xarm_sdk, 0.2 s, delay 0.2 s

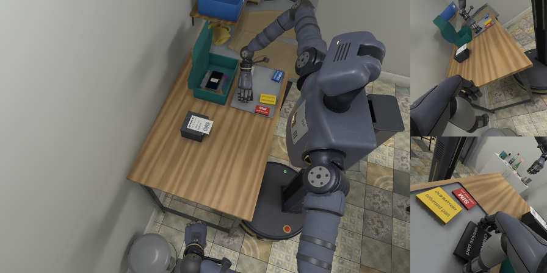R 270 -408 19, 0 2 -100, -8 100 2, 87, tips 15 -4 125, 21 97 125, 4 97 125, -13 98 122, -28 95 107. L 427 383 165, 1 0 -100, -3 100 0, 38, tips 15 -20 125, 21 -73 125, 4 -73 126, -13 -73 121, -28 -76 109. Base. Camera 386 500 1217, 6 -46 -89, -99 -11 -1
right.set_servo_cartesian([269.6, -407.9, 19.2, 178.8, -0.1, -175.4])
right.set_gripper_position(766)
right.move_thumb(15.3, -4.4, 124.9)
right.move_index(21.1, 97.0, 125.5)
right.move_middle(3.7, 97.3, 125.3)
right.move_ring(-12.8, 98.0, 121.9)
right.move_little(-27.5, 94.6, 107.1)
left.set_servo_cartesian([426.9, 383.1, 164.9, 180.0, 0.4, -178.3])
left.set_gripper_position(336)
left.move_thumb(15.0, -20.1, 124.5)
left.move_index(20.9, -73.1, 125.5)
left.move_middle(4.1, -72.9, 125.6)
left.move_ring(-12.5, -73.4, 121.3)
left.move_little(-27.6, -75.7, 109.0)
base.move(0.0, 0.0, 0.0)

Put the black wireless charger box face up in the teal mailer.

right.set_servo_cartesian([269.6, -407.9, 19.3, 178.8, -0.1, -175.4])
right.set_gripper_position(661)
right.move_thumb(15.3, -0.4, 124.4)
right.move_index(21.1, 89.2, 125.4)
right.move_middle(3.7, 89.4, 125.3)
right.move_ring(-12.8, 91.7, 121.9)
right.move_little(-27.2, 86.2, 109.2)
left.set_servo_cartesian([426.9, 383.1, 164.9, 180.0, 0.4, -178.2])
left.set_gripper_position(339)
left.move_thumb(14.9, -20.1, 124.5)
left.move_index(21.0, -73.5, 125.8)
left.move_middle(4.2, -73.0, 125.6)
left.move_ring(-12.5, -73.4, 121.2)
left.move_little(-27.2, -75.6, 109.2)
base.move(-0.2, 0.0, 0.0)
